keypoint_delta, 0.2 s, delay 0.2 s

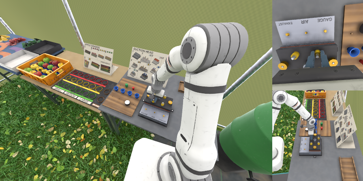R 133 632 434, 0 100 0, -92 0 40, 17. Base. Camera 737, 0 76 64, 100 0 0

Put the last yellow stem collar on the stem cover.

R500501500514500494486500506 B500500500
